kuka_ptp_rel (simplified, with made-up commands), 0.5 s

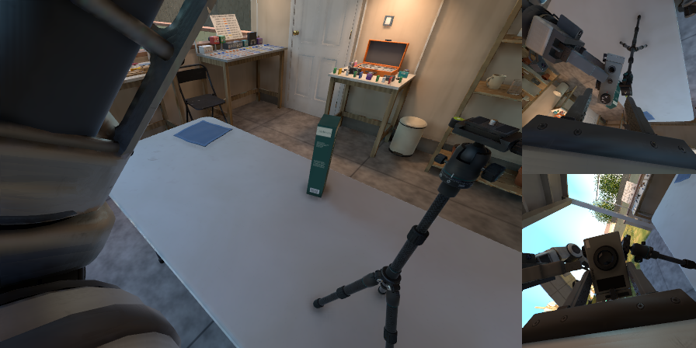R joints 53 20 -7 88 -55 95 20, 426 -101 540, -32 95 2, 44 17 -88, 62. L joints 143 -10 -93 61 113 -105 109, 397 -81 616, 44 18 -88, -61 78 -15, 58. Torso joints 477. Base. Camera 108 53 623, 62 49 -61, 62 -79 0

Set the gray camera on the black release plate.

R: PTP_REL {A1 -0.05, A2 0.03, A3 0.06, A4 0.13, A5 0.03, A6 -0.01, A7 0.06}
R: GRIP(53.6)
L: PTP_REL {A1 -3.26, A2 1.87, A3 -1.42, A4 4.61, A5 -2.21, A6 3.41, A7 1.46}
